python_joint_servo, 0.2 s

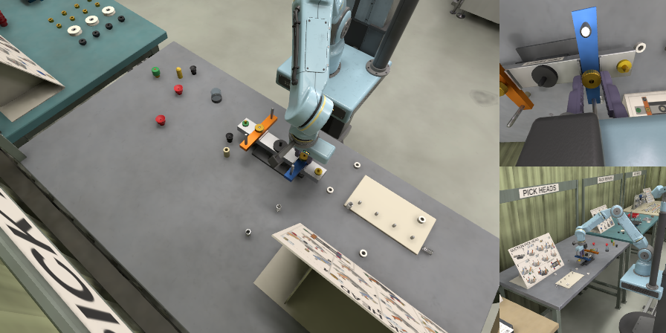R joints -6 35 26 96 -32 70 -167, 523 210 92, -12 -1 -99, -6 100 0, 24. Torso joints 481. Base. Camera 950 380 775, -40 -31 -86, -63 77 1
arm.servo_j([-0.108, 0.608, 0.446, 1.668, -0.566, 1.215, -2.908])
arm.gripper.move(0.024)
torso.move(0.481)
base.move(0.000, 0.000, 0.000)

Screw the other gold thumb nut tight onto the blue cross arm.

arm.servo_j([-0.110, 0.611, 0.445, 1.665, -0.567, 1.215, -2.907])
arm.gripper.move(0.035)
